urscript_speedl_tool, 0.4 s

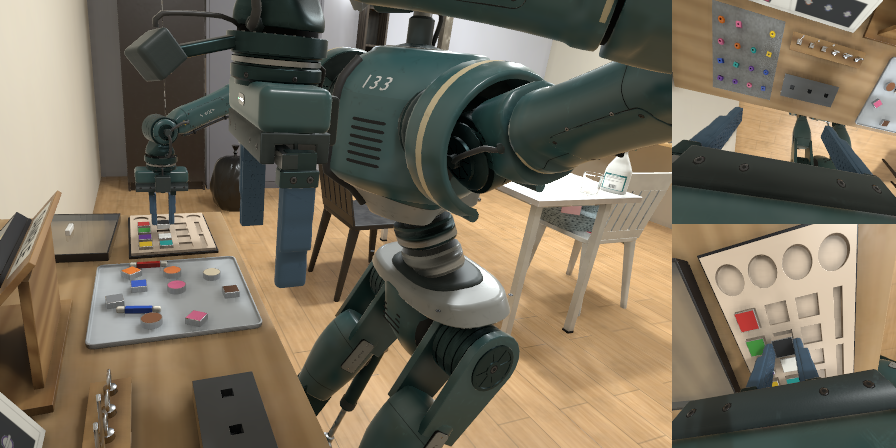R -369 411 1053, 0 100 -1, 92 0 38, 27. L -41 146 355, 0 100 0, -37 0 93, 110. Base. Camera 455, 3 34 94, 100 -9 0

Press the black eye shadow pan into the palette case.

speedl(in_tool([-0.001, 0.003, 0.026, 0.00, 0.00, 0.00]), a=5) # right
rq_move(214) # right
speedl(in_tool([0.000, 0.000, 0.000, 0.00, 0.00, 0.00]), a=5) # left
rq_move(0) # left
set_base([0.000, 0.000, 0.000])
